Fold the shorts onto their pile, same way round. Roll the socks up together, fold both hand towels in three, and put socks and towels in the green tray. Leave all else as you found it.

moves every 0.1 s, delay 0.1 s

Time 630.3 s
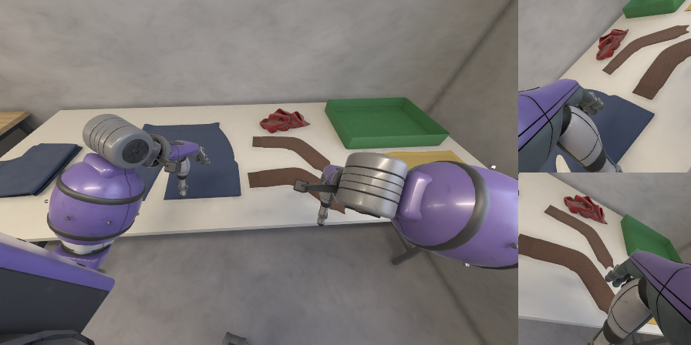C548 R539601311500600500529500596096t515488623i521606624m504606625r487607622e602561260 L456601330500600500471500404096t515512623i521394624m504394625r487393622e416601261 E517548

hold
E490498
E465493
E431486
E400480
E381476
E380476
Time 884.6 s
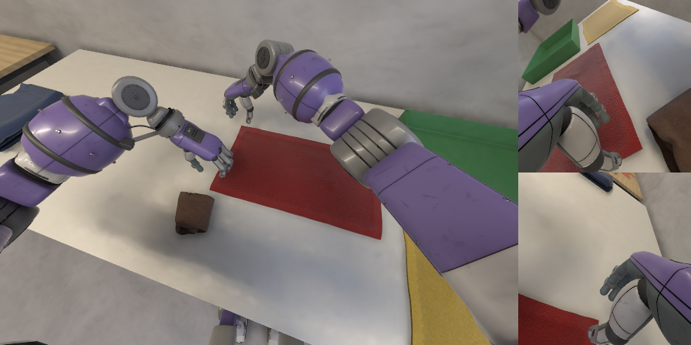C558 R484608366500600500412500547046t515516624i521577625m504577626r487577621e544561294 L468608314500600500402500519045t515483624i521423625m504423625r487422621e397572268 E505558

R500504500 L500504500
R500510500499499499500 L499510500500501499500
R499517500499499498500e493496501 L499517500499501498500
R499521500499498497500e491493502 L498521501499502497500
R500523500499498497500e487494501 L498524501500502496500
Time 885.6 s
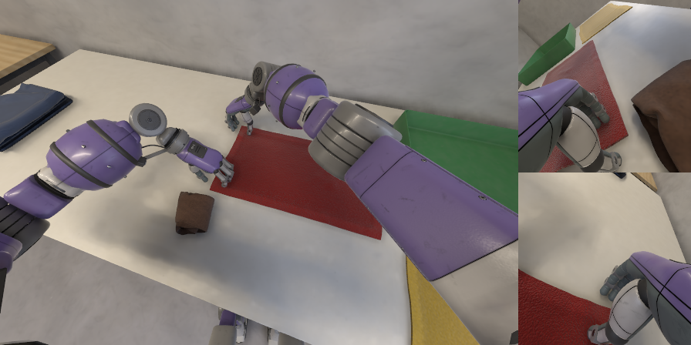C558 R484622366506600497410506543046t515516624i521577625m504577625r487577621e534557294 L467622314507600499403507522045t515483624i521423625m504423625r487422621e398576265 E505558

hold
hold
Rt500506500i500496500m500495500r500495500 L500501500t500495500i500504500m500504500r500505500
R501502500500501501500 L500501500500500501500
Ri500496500m500495500r500495500 Lm500504500r500505500
Rt500505500i500496500m500495500r500495500 Lt500496500i500504500m500504500r500505500
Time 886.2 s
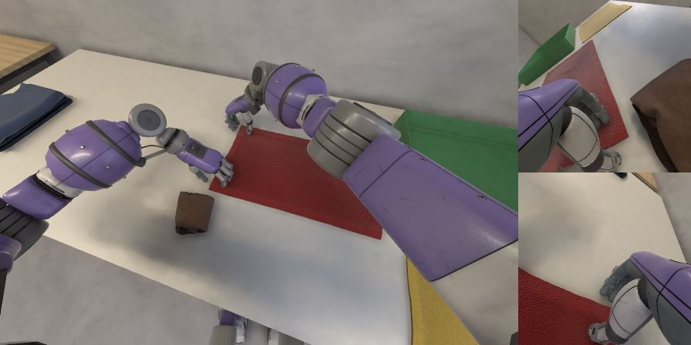C558 R484622366506600497410506543040t515520624i521575625m504574625r487574621e534557294 L467622314506600499403506522040t515481624i521426625m504426625r487425621e398576265 E505558

R501502499500500500500i500496500m500495500r500495500e504499501 L500501500500500501500t500496500m500504500r500505500
R500502499501499501500t500504500i500496500m500495500e505499501 Li500504500m500504500r500505500
Rt500505500i500496500m500495500r500496500e505500500 L501502500500500501500t500496500i500504500m500504500r500505500
R500502500t500505500i500496500m500495500r500496500 L500502500500500501500t500497500m500504500r500505500
R500502500500500501500t500506500i500496500m500495500r500496500 Lt500496500i500503500m500504500r500505500
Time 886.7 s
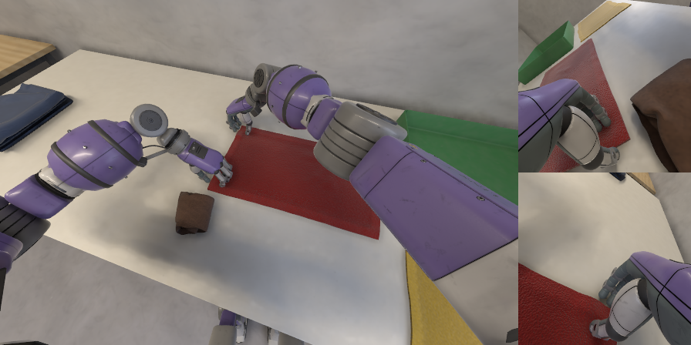C558 R484622366504600498410505543030t515524625i521570625m504567625r487568621e536557294 L467623314505600499403505522031t515476624i521431625m504431625r487433621e399577265 E505558

Rt500506500i500496500m500495500r500496500 L499502500500500501500t500496500i500504500m500504500r500505500
Rt500507499i500496500m500495500r500496500 L500502500t500496500m500504500r500505500
Rt500507499i500496500m500495500r500496500 Lt500496500i500504500m500504500r500505500
Rt500507499i500496500m500495500r500495500 Lt500496500i500504500m500504500r500505500
Ri500496500m500494500r500495500 Lt500496500i500504500m500504500r500505500
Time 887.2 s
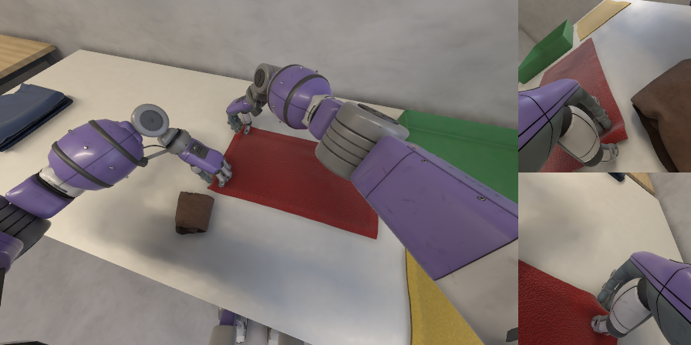C558 R484622366504600498410504543017t515530625i521564625m504559626r487561621e536557294 L467622314504600499403504522021t515471624i521435625m504436625r487440622e399577265 E505558

Rt500505500i500496500m500494500r500495500 Lt499496500i500504500m500504500r500505500
Rt500505500i500496500m500494500r500495500 Lt499496500i500504500m500504500r500505500
Rt500505500i500495500m500494500r500495500 Lt500496500i500504500m500504500r500505500
Rt500506499i500495500m500494499r500495500 Lt500496500i500504500m500504500r500505500
Rt500502499i500495500r500495500 Lt500495500i500504500m500504500r500505500
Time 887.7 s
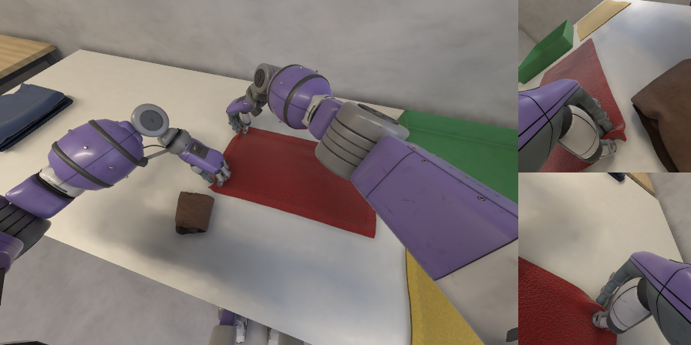C558 R484622366504600498410504543006t515534625i521558625m504551626r487554622e536557295 L467622314504600500403504522010t515466624i521440625m504441625r487448622e399577265 E505558

Ri500494500r500495500 Lt500495500i500505500m500504500
Ri500494499r500496500 Lt500495500i500505500m500505500
Ri500493499 Lt500494500i500506500m500505500
R501503500t500504499i500495499m500498499 Lt500492500i500506500m500506500
Rt501518494i499491496m501495497 Lt500496499i500507499m500501500
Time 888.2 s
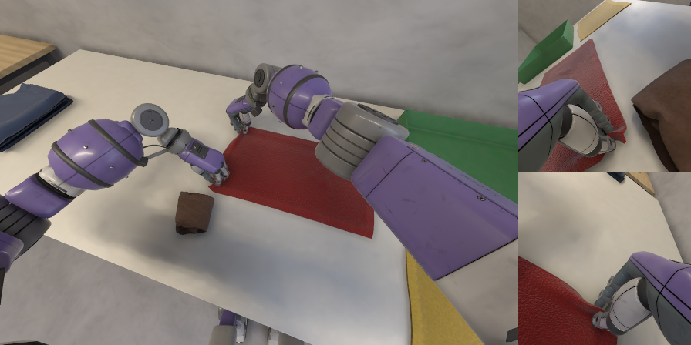C558 R484622366503600499410504543003t515532625i521552626m504548626r487547622e536557294 L468622314504600500403504522003t515463626i522445626m504445626r487452622e399576265 E505558

Rt503533486i498482491m501490494 Lt501491497i499505498m500503498
Rt506544477i497476487m502486492 Lt501481495i499511496m501508497
Lt503465487i498518492m501513495
Lt506451476i497526487m502517492
L499504500t507449473i497527486m501518491
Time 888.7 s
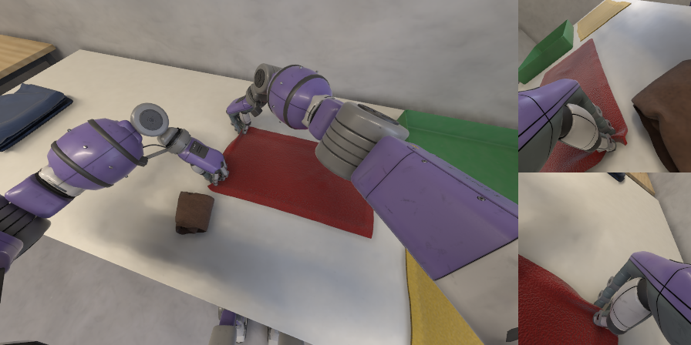C558 R484622366503600498410504543000t515535624i522551626m503548626r487547622e536557295 L467622314504600500403504522001t514463627i521448626m504446627r487452622e399576265 E505558

Rt506542477i497475487 Li499528486
Li497529485m504517491
Lt506451473
hold
hold
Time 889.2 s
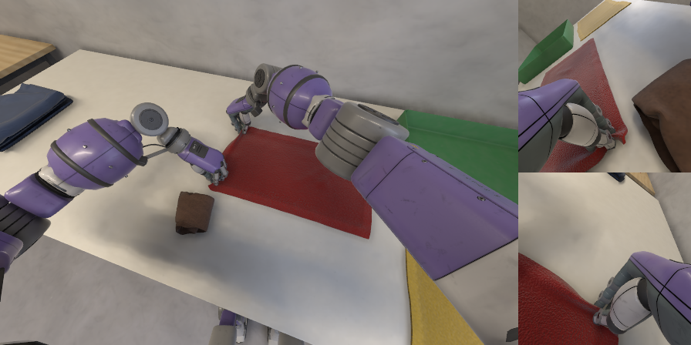C558 R484622366503600498410504543000t515535624i521551626m504549626r487547622e536557295 L467622315504600500403504522000t515461626i522447626m503446627r487453622e399576265 E505558

hold
R502496501501500501500 L501498499499500501500
R504490500501500502500e524498503 L503492498500500502500
R508483498501500503500e533496504 L507484498500500503500
R510477496501500504500 L510477497501500503500
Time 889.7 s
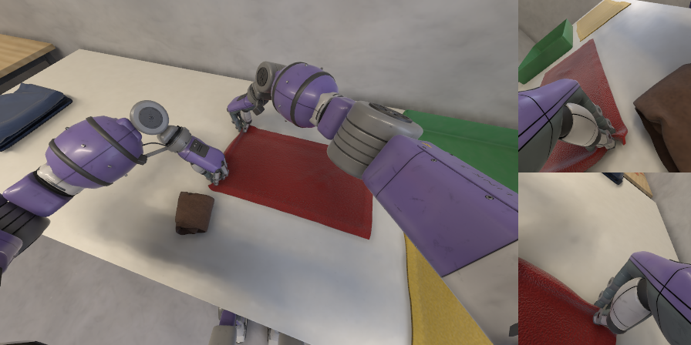C558 R485618365501600500410501543000t515535624i521551626m504549626r487547622e545557295 L469618314502600500403502522000t515461626i522447626m503446627r487453622e399575266 E505558

R513475495502500504500 L512475496501500504500
R515475495502500504500 L514476495501500504500
R517477494502500504500 L516477494500500504500
R518478494502500504500 L518478494500500503500
R521479494502500504500t506542477 L521480493500500503500
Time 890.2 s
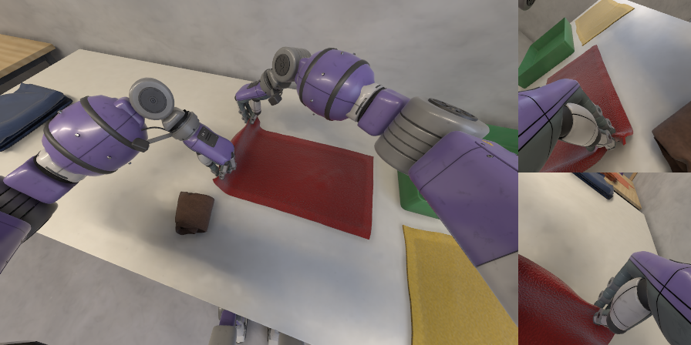C558 R493606363494600504410493543000t515535624i521551626m504549626r487547622e563555294 L476606311495600501403495522000t515461626i522447626m503447627r487453622e402573273 E505558

R524480493501500505500 L524481492501500504500
R526484492501500505500 L525484492501500504500
R527487491502500504500 L526487492501500503500
R527492491502500504500e530499487 L526491492501500503500
R528496491501500504500 L527495491501500503500
